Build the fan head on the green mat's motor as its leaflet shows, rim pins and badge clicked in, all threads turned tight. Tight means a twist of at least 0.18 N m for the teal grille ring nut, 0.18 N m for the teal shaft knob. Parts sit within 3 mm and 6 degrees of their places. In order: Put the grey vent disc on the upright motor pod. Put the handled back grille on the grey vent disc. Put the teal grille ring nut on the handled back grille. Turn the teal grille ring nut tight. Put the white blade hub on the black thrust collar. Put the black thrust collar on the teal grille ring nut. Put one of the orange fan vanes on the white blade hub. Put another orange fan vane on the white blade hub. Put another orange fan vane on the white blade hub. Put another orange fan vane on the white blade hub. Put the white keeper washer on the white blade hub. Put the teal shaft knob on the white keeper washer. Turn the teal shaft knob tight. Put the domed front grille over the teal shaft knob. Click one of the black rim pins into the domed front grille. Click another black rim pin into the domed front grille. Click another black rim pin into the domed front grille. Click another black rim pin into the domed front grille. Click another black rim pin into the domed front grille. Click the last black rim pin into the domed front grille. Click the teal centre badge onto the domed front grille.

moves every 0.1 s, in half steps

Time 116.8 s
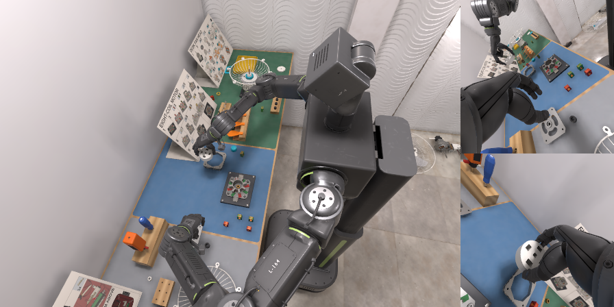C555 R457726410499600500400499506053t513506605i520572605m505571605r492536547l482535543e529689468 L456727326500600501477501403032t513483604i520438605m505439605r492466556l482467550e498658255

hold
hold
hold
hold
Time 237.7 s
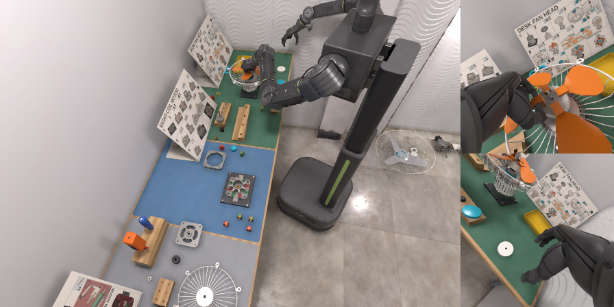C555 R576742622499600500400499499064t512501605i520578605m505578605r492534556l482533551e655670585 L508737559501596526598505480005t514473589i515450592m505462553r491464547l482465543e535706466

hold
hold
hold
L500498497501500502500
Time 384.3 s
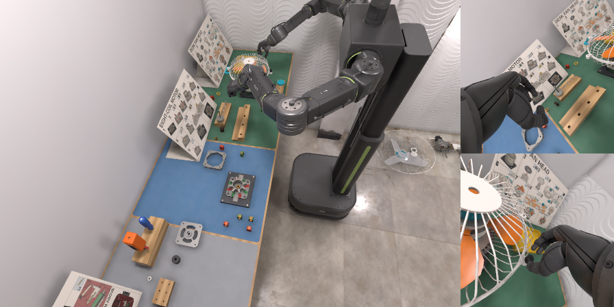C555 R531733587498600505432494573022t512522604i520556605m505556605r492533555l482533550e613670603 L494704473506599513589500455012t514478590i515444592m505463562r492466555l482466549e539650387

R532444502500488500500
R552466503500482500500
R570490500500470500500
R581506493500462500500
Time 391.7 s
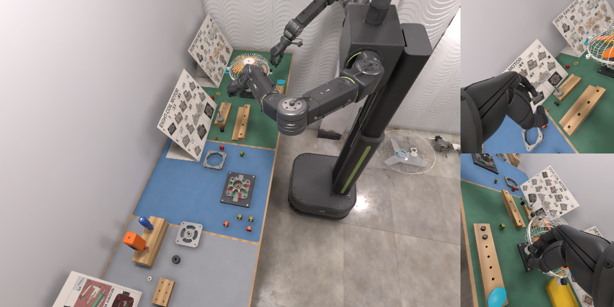C555 R548730560496600499408496460007t512528605i520549605m504548605r492536547l482535543e629658607 L494704473506599513589500455012t514478590i515444592m505463562r492466555l482466549e539650387

R432418588500510500500
R432428595500512500500
R434440602501514502500
R434456609501516502500
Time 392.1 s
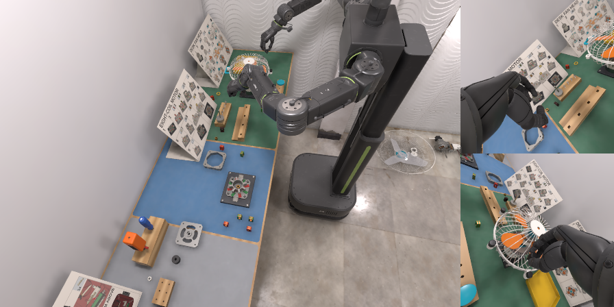C555 R534716578497600499406496467007t512528605i520549605m504548605r492536547l482535543e627656607 L494704473506599513589500455012t514478590i515444592m505463562r492466555l482466549e539650387

R434472611501516502500
R424496597501514502500
R412516573501512502500e414516490
R396538538e393522481
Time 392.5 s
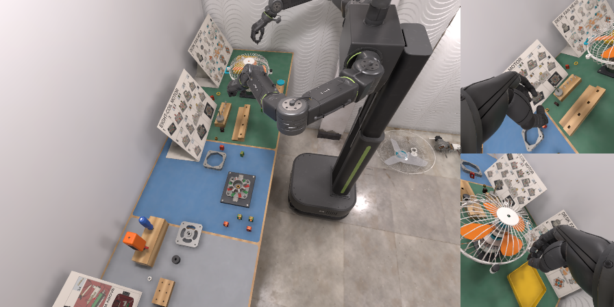C555 R521714595496600498403496475007t512528605i520549605m504548605r492536547l482535543e618658606 L494704474506599512589500455012t514478590i515444592m505463562r492466555l482466549e539650387

R389552509502506501500
R400568489
R421576482
R450572484
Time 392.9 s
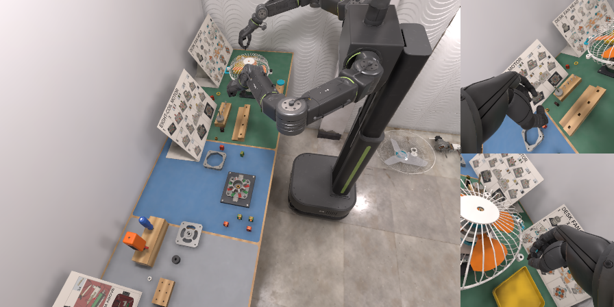C555 R503724596496600498403496477007t512528605i520549605m504548605r492536547l482535543e600664601 L494704473506599513589500455012t514478590i515444592m505463562r492466555l482466549e539650387

R477560490
R494538493
hold
Rt501514495i498492497m500493496
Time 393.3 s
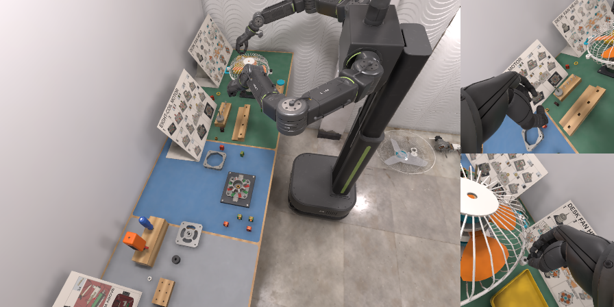C555 R500732595495600499403495477007t512528605i520549605m504548605r492536547l482535543e596668598 L494704473506599513589500455012t514478590i515444592m505463562r492466555l482466549e539650387

hold
R501500498
hold
hold
R503500497
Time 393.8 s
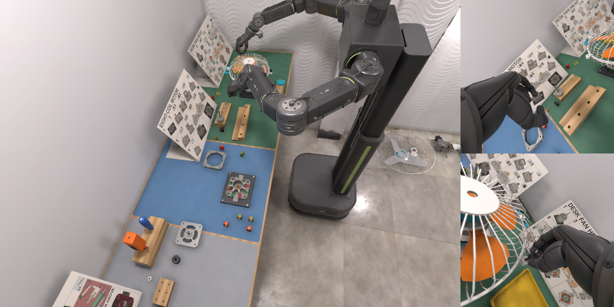C555 R500733595495600499403495477007t512528605i520549605m505548605r492536547l482535543e596668598 L494704473506599513589500455012t514478590i515444592m505463562r492466555l482466549e539650387

R503502497504500501500
R505504497506500500500
R503506497
R503506495
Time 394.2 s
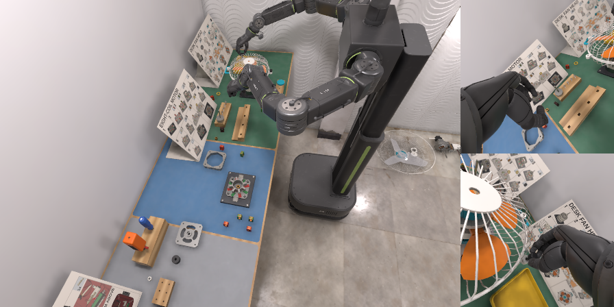C555 R500733595495600501403496477007t512528605i520549605m505548605r492536547l482535543e596668598 L494704473506599513589500455012t514478590i515444592m505463562r492466555l482466549e539650387

R503508495502500499500
hold
hold
hold
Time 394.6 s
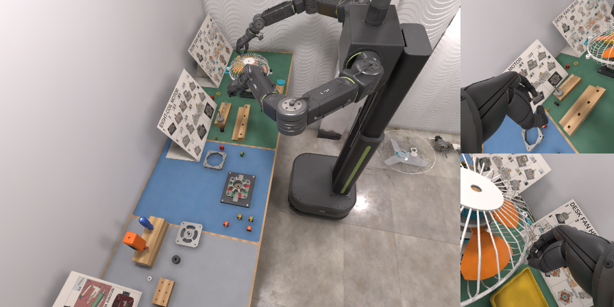C555 R500734595495600502403496477007t512528605i520549605m505548605r492536547l482535543e595668598 L494704473506599513589500455012t514478590i515444592m505463562r492466555l482466549e539650387

R502502499
R502506499
R502510499
R502512499
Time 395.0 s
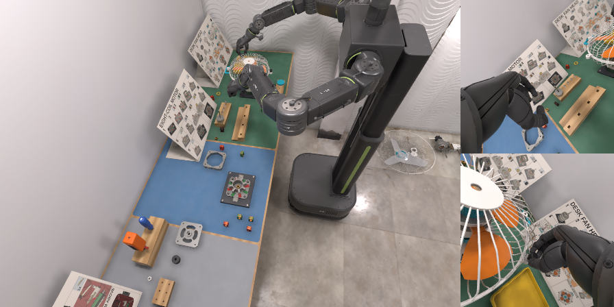C555 R500735595495600502403496477007t512528605i520548605m505547605r492536547l482535543e595668598 L494704473506599513589500455012t514478590i515444592m505463562r492466555l482466549e539650387

R502514499
R502516499
R504518499
R504518499
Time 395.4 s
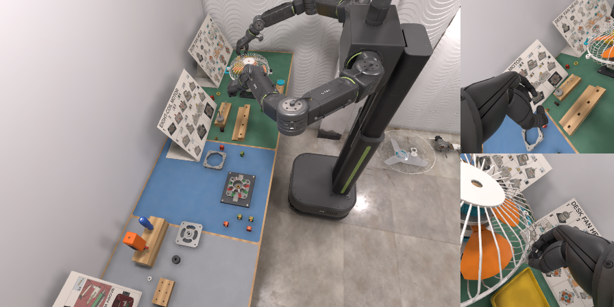C555 R500736595495600502403496477007t511528604i520548605m505547604r492536547l482535543e595669597 L494704473506599513589500455012t514478590i515444592m505463562r492466555l482466549e539650387

R502520499
hold
hold
hold
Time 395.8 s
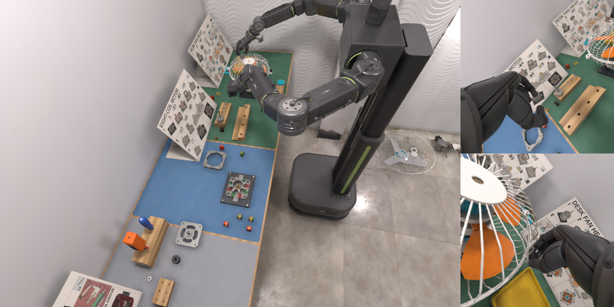C555 R500737595495600502403496477007t511528604i520548605m505548604r492536547l482535543e595670597 L494704473506599513589500455012t514478590i515444592m505463562r492466555l482466549e539650387

R504504499
R504498499
R502498499
hold
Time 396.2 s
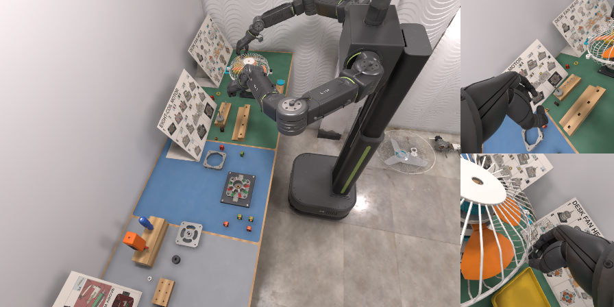C555 R500737595496600502403496477007t511528604i520548605m505548604r492536547l482535543e595670597 L494704473506599513589500455012t514478590i515444592m505463562r492466555l482466549e539650387

R499500498
hold
R499500498
hold
Rt503515495
Rt503512497i499494498m500495498
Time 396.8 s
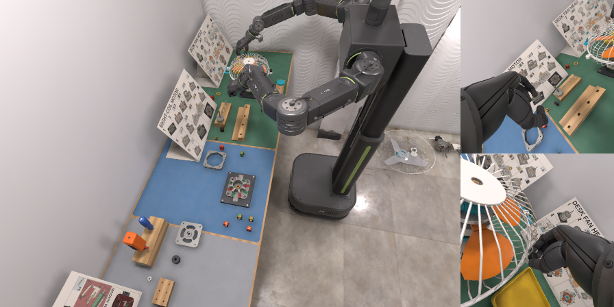C555 R500737594496600502403496477007t511528604i520548605m505547604r492536547l482535543e595670597 L494704473506599513589500455012t514478590i515444592m505463562r492466555l482466549e539650387

Rt501504499i500498499m500498499
Rt500499500i500501500m500501500
Rt500499500i500502500m500502500
Rt500499500i500503500m500502500
Rt500498500i500503500m500503500
Rt500496499i500505500m500506500r500499501l500499501
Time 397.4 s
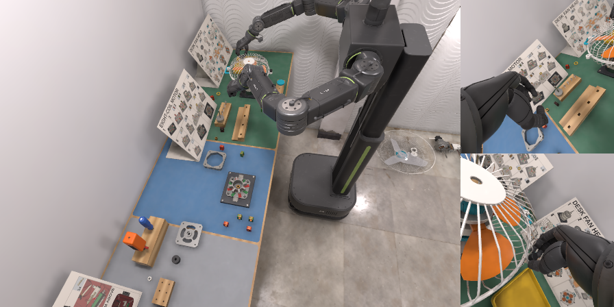C555 R500737594496600502403496477013t511524605i520551605m505550604r492536547l482535543e594670597 L494704473506599513589500455012t514478590i515444592m505463562r492466555l482466549e539650387

Rt501496499i500505500m500506500r500498503l501498502
Rt501498500i500504501m500505501r500499505l500498504
Rr500499504l500499503
Rm501501501
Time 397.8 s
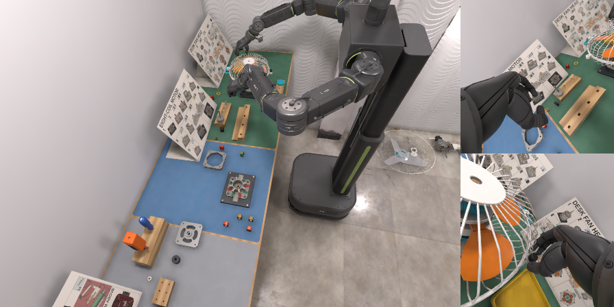C555 R500737594495600502403496477022t512521604i520556605m505556605r492534551l482533546e595670597 L494704473506599513589500455012t514478590i515444592m505463562r492466555l482466549e539650387

Rt501501500i500501500m501501500r500500502l500500501
Rr500500502l500500501
Rl500500501
Rr500500502l500500501
Rl501500501
Rr500500502l501500501
R501490498l500500501
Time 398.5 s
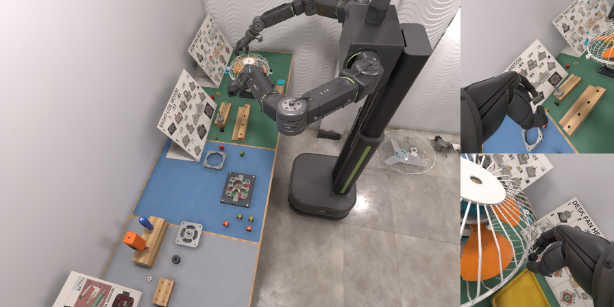C555 R500737595495600502403496477022t512522604i520557605m506557605r492534555l482533548e595670597 L494704473506599513589500455012t514478590i515444592m505463562r492466555l482466549e539650387

R501476498l500500502
R505454497
R509430496500498500500
R524412489500494500500t500498500i500502500m500502500e526460520
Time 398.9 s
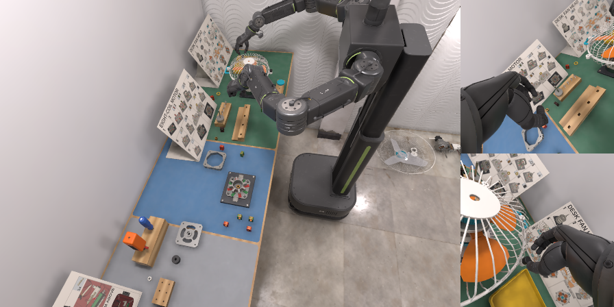C555 R500729594495600502403496476022t512522604i520557605m506557605r492534556l482533550e596667599 L494704473506599513589500455012t514478590i515444592m505463562r492466555l482466549e539650387

R545400484498486501500e546452527
R567398472498480499500
R583398463496474499500
R590412449498474499500
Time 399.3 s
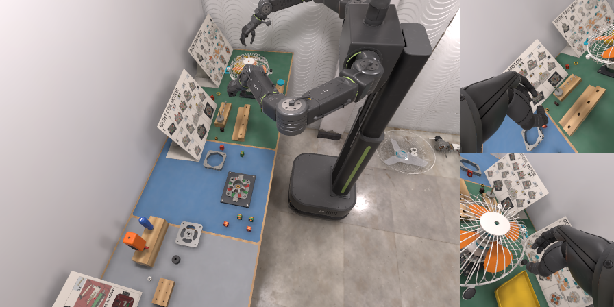C555 R511712590495600501406495466026t512520604i520559605m506559605r492534556l482533550e607659604 L494704473506599513589500455012t514478590i515444592m505463562r492466555l482466549e539650387

R592430432496474499500
R584462411498480499500
R574494396498486499500
R562522382498492499500
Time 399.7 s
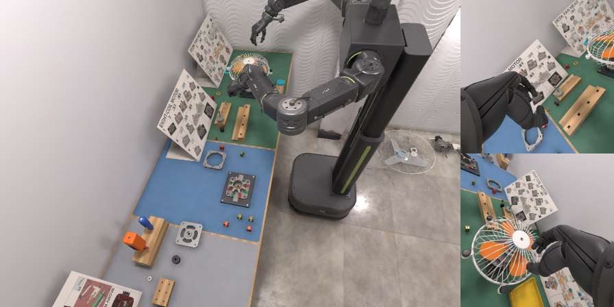C555 R525706575494600500410495456026t512520604i520559605m506559605r492534556l482533550e618656606 L494704473506599513589500455012t514478590i515444592m505463562r492466555l482466549e539650387

R552540377
R548548376
R546552376498498499500
R546554376
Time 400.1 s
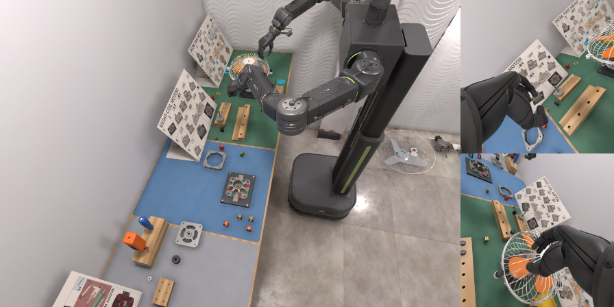C555 R533715555495600500411496455026t512520604i520559605m506559605r492534556l482533550e618658606 L494704473506599513589500455012t514478590i515444592m505463562r492466555l482466549e539650387

R544552377e454530490
R544552377
R542550377
R540544384
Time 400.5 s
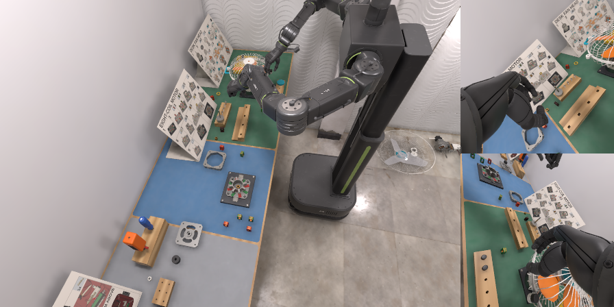C555 R540724534496600499411496455026t512520604i520559605m506559605r492534556l482533550e610664604 L494704473506599513589500455012t514478590i515444592m505463562r492466555l482466549e539650387

R533534398500502500500
R527536422
R520548449500504500500
R517572479
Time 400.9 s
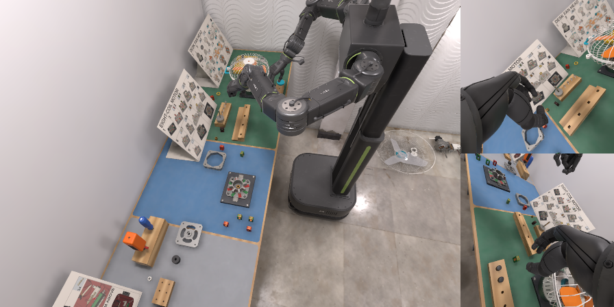C555 R544730522496600500410496456026t512520604i520559605m506559605r492534556l482533550e601674599 L494704473506599513589500455012t514478590i515444592m505463562r492466555l482466549e539650387

R516598504e510540489
R514616521500498500500
R514624529
R512620528
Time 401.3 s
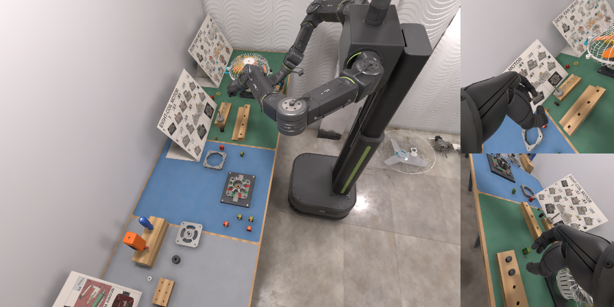C555 R546751524496600499410496456026t512520604i520559605m506559605r492534556l482533550e604681597 L494704473506599513589500455012t514478590i515444592m505463562r492466555l482466549e539650387

R510610520501498502500
R507592513
R505572505
R502548501
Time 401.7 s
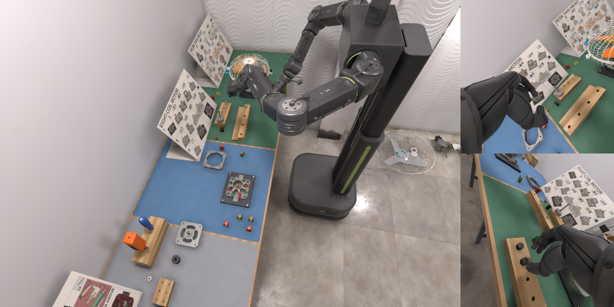C555 R546766527496600499411496455026t512520604i520559605m506559605r492534556l482533550e606688594 L494704473506599513589500455012t514478590i515444592m505463562r492466555l482466549e539650387

R502524499
hold
hold
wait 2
R501508502498500499500
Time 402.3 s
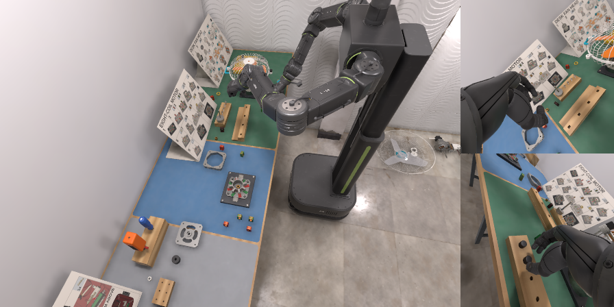C555 R546768527495600499411495455026t512520604i520559605m506559605r492534556l482533550e606690593 L494704473506599513589500455012t514478590i515444592m505463562r492466555l482466549e539650387

R501516502
R501520502
R502518499498500501500
R502516499e495504495
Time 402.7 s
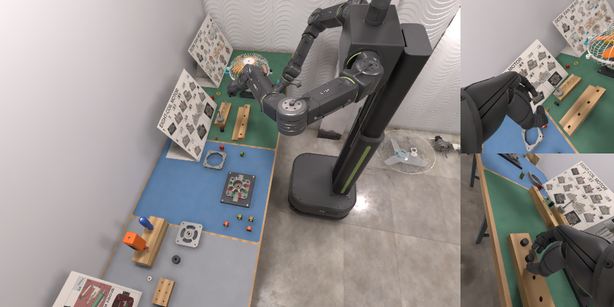C555 R546771527496600498411496455026t512520604i520559605m506559605r492534556l482533550e606691592 L494704473506599513589500455012t514478590i515444592m505463562r492466555l482466549e539650387

R502514499
hold
hold
hold
Rt500503500i500497500m500497500
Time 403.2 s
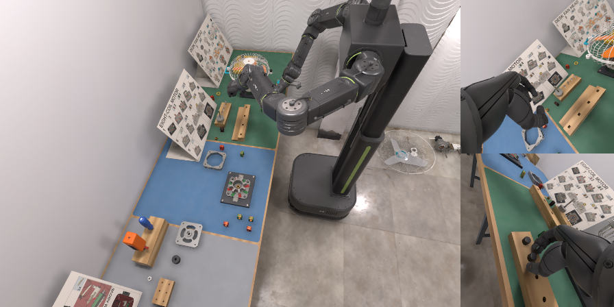C555 R546773527496600498411495455026t512520604i520559605m506559605r492534556l482533550e605691592 L494704473506599513589500455012t514478590i515444592m505463562r492466555l482466549e539650387

Rt500505500i500494500m500495500
hold
Rt500505500i500494500m500495500
Rt500505500i500494500m500495500
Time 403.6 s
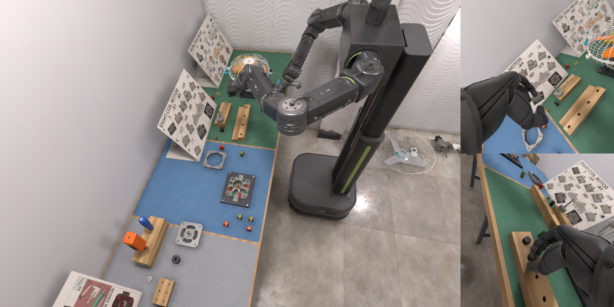C555 R546773527496600498411495455018t512523605i520553606m506554605r492534556l482533550e605691592 L494704473506599513589500455012t514478590i515444592m505463562r492466555l482466549e539650387

Rt500505500i500494500m500495500
Rt500506500i499494500m500495500
Rt501507500i499494500m500495500
R502502499t501502499i499499499m500495500
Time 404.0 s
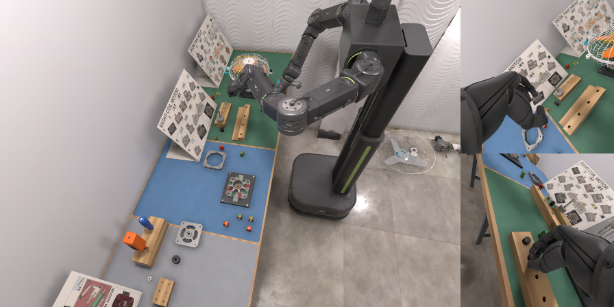C555 R546773527496600498411495455010t512525606i520548606m506548606r492534556l482533550e605691592 L494704473506599513589500455012t514478590i515444592m505463562r492466555l482466549e539650387

Rt501507498i499496498m500499499
Rt501513496i499494497m499497497r500500498l500500499
Rt502519494i498491497m499495496l501500498
Rt502519494i498491497m499494497r500500497
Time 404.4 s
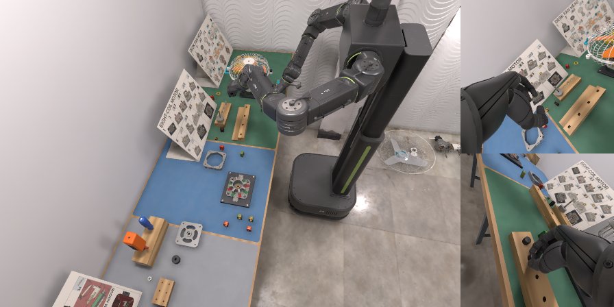C555 R546773527496600498411495455009t512526605i520547606m505548605r492534555l482533550e605691592 L494704473506599513589500455012t514478590i515444592m505463562r492466555l482466549e539650387

Rl501500498
Rt502517494i498490496r500500498l501500498
Rm500493497r500500498
Rr500500498l500500498
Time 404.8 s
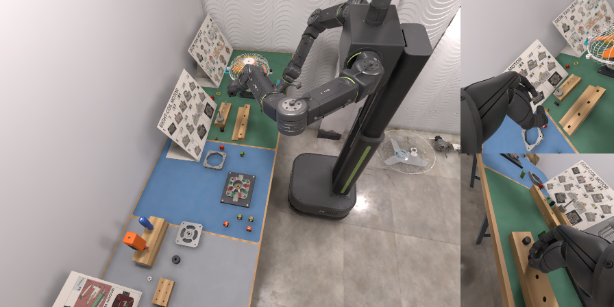C555 R546773527496600498411495455007t511528605i520547606m505548605r492534552l483533547e605691592 L494704473506599513589500455012t514478590i515444592m505463562r492466555l482466549e539650387

hold
Rt503516495r500500498l500500498
Lt500500501i500499502m500500501
Lt501505507i499492508m499499510
Rr500501498l500501499 Lt500517514i501480514m499490528
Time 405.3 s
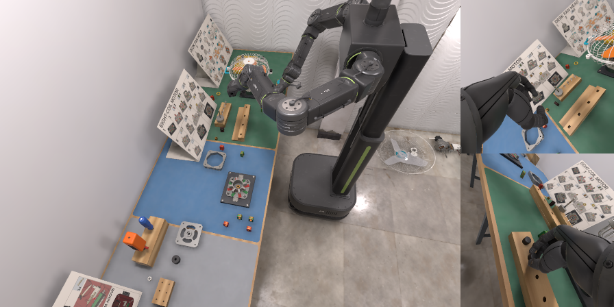C555 R546773527496600498411495455007t511527605i521547606m505547605r492533550l482533545e605691592 L494704473506599513589500455014t514479592i514442594m505463564r492466555l482466549e539650387

Lt500525513i503473511m499465540
Lt500527506i505476504m500454533
Lt498517500m501458516
Rr499501499l500501499 Lt498509498i503495498m501475502
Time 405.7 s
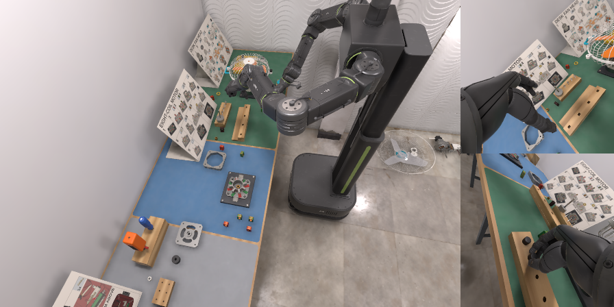C555 R546773527496600498411495455007t511527605i521547606m505547605r492534548l482534544e605691592 L494704473506599513589500455077t514507604i518413605m505422606r492466555l482466549e539650387

Li502498499m501489499
Li501499500
Lt500501500m500498500
hold
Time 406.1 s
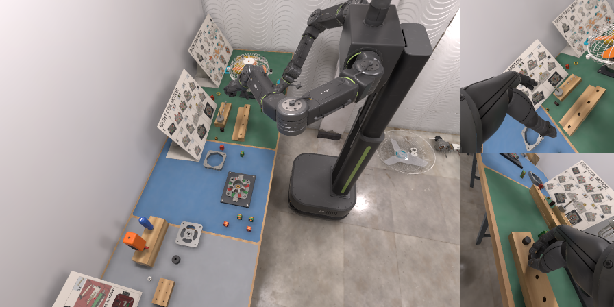C555 R546773527496600498411495455007t511527605i521547606m505547605r491535547l482535543e605691592 L494704473506599513589500455081t512510603i520410604m505411605r492466555l482466549e539650387

hold
R502492499 L513510511501506502500t500492501i500503501m500504500l501501501
R502480499 L527526522499512502500t500487501i500508501m500509500
R502464499 L548546539499522504500t500485501i500511501m500513500
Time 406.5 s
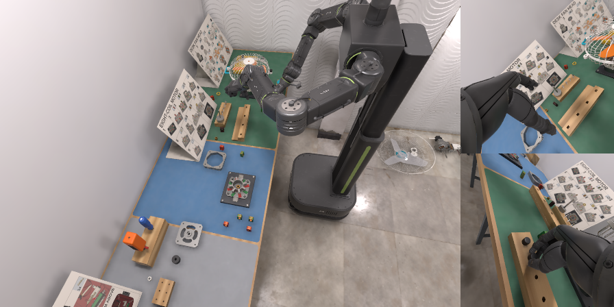C555 R546772527496600498411495455007t512527605i521547606m505547605r491535547l482535543e606691592 L495706475506599512588501452078t513504604i520414605m505414605r492466556l482467550e539651387

R502448499 L564562553499530504500t500487500i500512500m500513500
R502428501 L575574563500536506500t500487500i500511500m500512500
R502408501500498500500 L578580568498538507500t500486500i500511500m500512500
R502390506500496500500 L581582572498540507500t500491500i500512500m500512500e480546549
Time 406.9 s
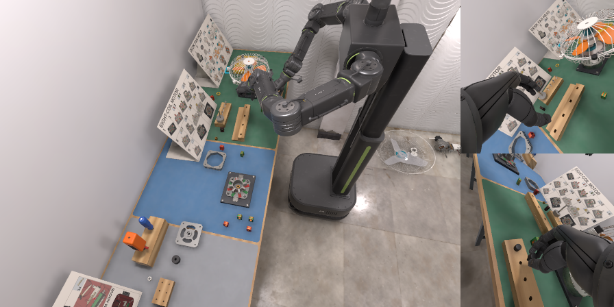C555 R546761527496600498411495455007t512527605i521547606m505547605r491535547l482535543e606685596 L506717485505599510577503436046t513488604i520429606m505430605r492466556l482467550e536657392

R500378508500492500500 L583582571500540506500t500494500i500511500m500512500e481548555
R501368512500490500500 L583582571500540506500t500497500i500505500m500505500e483548560
R502366516500486500500 L583582569500540506500t500497500i500505500m500504500
R502374522499480498500 L583582569500540506500t500500499i500502500m500501500
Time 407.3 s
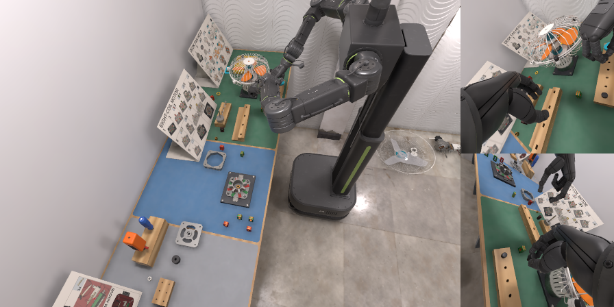C555 R546739529495600498413495451007t511527605i521547606m505547605r491535547l482535543e608673601 L520732497503600508560505420030t513482604i520438606m505440605r492466556l482467550e533666403

R502390531499474498500 L583584569498540507500t500495499i500505499m500504499r500500499l500500499
R503416543499466498500 L583582571498540509500t500499500i500501500m500501500r500500499l499500500
R503442551499458498500 L583582569500540508500t500494499i500503499m500502499l500500499
R501468558500454500500 L580582568500540506500t500501501i500499501m500499501r500500501l500500501
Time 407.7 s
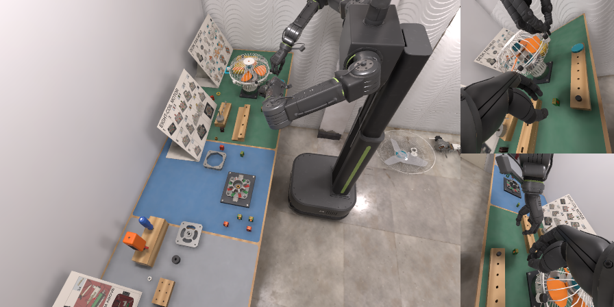C555 R547724536497600498424496435007t511527605i521547606m505547605r491535547l482535543e615661605 L534746509501600506539506408025t513479604i520442605m505442605r492466555l482467550e533676415

R499486558498452501500 L572584560500536506500r500500501e512550577
R499502558498454501500 L554586546500528506500i500499500
R497508552498458501500 L534586528501518504500
R499510542500466500500 L518574514
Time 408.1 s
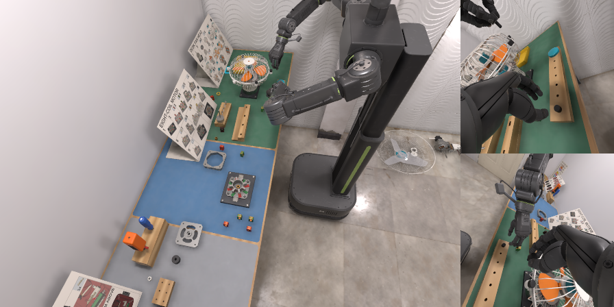C555 R547723546498600496444496417007t511527605i521547606m505547605r491535547l482535543e618658606 L544761518499600506521506403026t513480605i520442605m505441606r492466556l482467550e535685427

R501508527500476500500 L509556502
R502506514500486500500 L503532497
hold
L501504498
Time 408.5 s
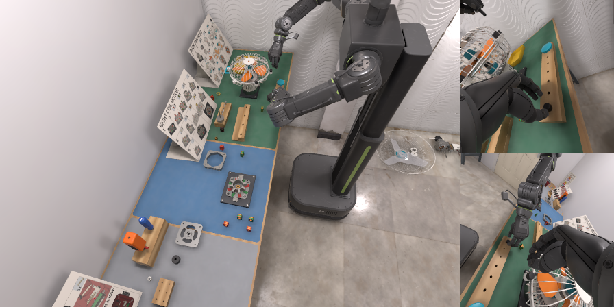C555 R546725550498600495453495412007t511527605i521547606m505547605r491535547l482535543e618658606 L544768519499600506520506402026t513480605i520441605m505441606r492466556l482467550e538690428

R501498498
hold
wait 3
L501498496
Rt504517494i497490496m500494497r500501499
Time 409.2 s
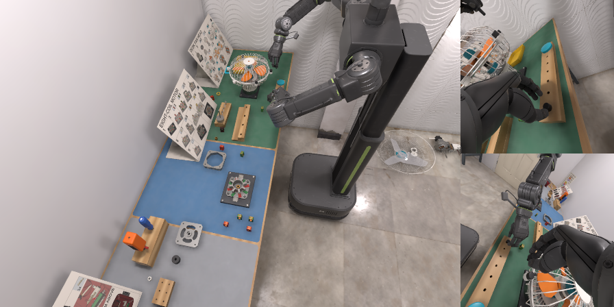C555 R546725550498600496453495412007t511527605i521547606m505547605r491535547l482535543e618658606 L545769519499600506520506402026t513480605i520441605m505441606r492466556l482467550e538690428

R501498496
hold
hold
hold
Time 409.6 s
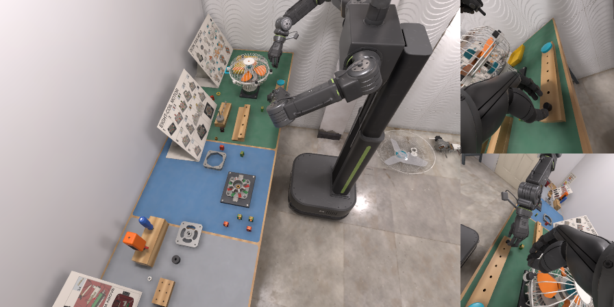C555 R546725550498600496453495412008t512527605i520547606m506547605r491536547l482535543e618658606 L544768519499600506520506402026t513480605i520441605m505441606r492466556l482467550e538690428

L501508498498500501500
L501516498499500502500
L501520498
L501518498
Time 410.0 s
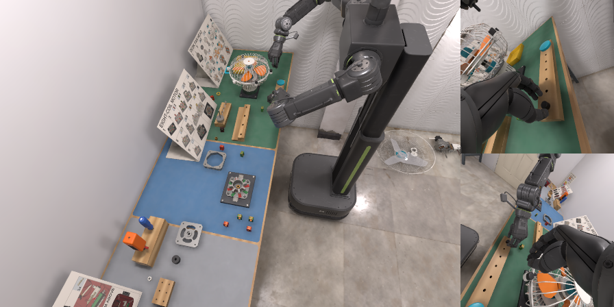C555 R546725550498600496453495412008t512527605i520547606m506547605r491536547l482535543e618658606 L544771519498600506520506402026t513480605i520441605m505441606r492466556l482467550e539691429

L501514498
L501512498
L501508498
hold
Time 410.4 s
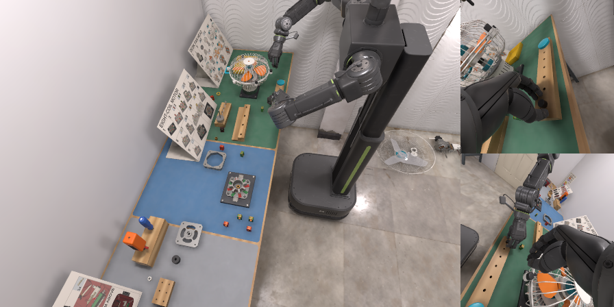C555 R546725550498600496453495412008t512527605i520547606m506547605r491536547l482535543e618658606 L544773519498600506520506402027t513480605i520441605m505441606r492466556l482467550e540693429

hold
Lt500494500i500504501m500506500
Li500504500
Lt500494500i500505500m500506500
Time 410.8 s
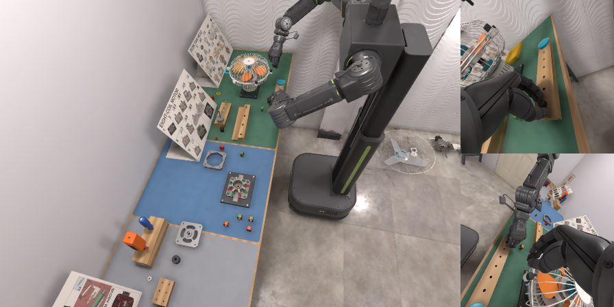C555 R546725550498600496453495412008t512527605i520547606m506547605r491536547l482535543e618658606 L544773519498600505520506402020t512477605i520445605m505446606r492466556l482467550e540693429

Rt502517494 Lt500493500i500506500m500506500
Lt500494500m500506500
Lt500493500i500505500m500506500
Lt500492499i500506499m500506499
